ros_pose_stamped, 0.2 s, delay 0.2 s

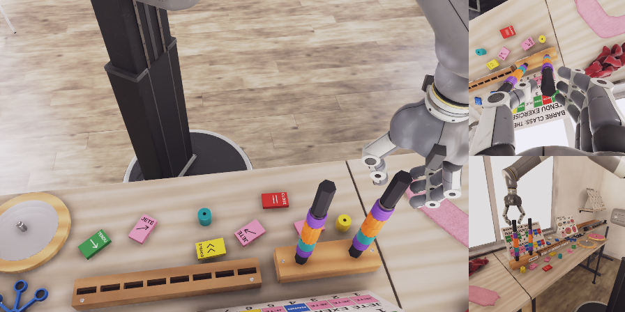R 701 -299 364, 1 0 -100, 98 18 1, 37, tips 0 -31 176, 30 28 178, 0 29 178, -30 29 178. Base. Camera 608 -735 896, -27 53 -80, 89 46 0
pose: {position: {x: 0.7009, y: -0.2993, z: 0.3643}, orientation: {x: 0.639, y: 0.769, z: 0.002, w: 0.002}}
gripper: {position: 0.0370}
thumb: {thumb_x: 0.0000, thumb_y: -0.0310, thumb_z: 0.1760}
index: {index_x: 0.0303, index_y: 0.0284, index_z: 0.1782}
middle: {middle_x: 0.0000, middle_y: 0.0293, middle_z: 0.1780}
ring: {ring_x: -0.0303, ring_y: 0.0286, ring_z: 0.1777}
base: {forward: 0.0000, left: 0.0000, turn_left: 0.000}

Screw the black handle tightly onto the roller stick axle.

pose: {position: {x: 0.7013, y: -0.3000, z: 0.3638}, orientation: {x: 0.282, y: 0.959, z: 0.001, w: -0.003}}
gripper: {position: 0.0371}
thumb: {thumb_x: 0.0000, thumb_y: -0.0315, thumb_z: 0.1753}
index: {index_x: 0.0303, index_y: 0.0282, index_z: 0.1777}
middle: {middle_x: 0.0000, middle_y: 0.0294, middle_z: 0.1779}
ring: {ring_x: -0.0303, ring_y: 0.0289, ring_z: 0.1778}
base: {forward: 0.0002, left: 0.0000, turn_left: 0.000}
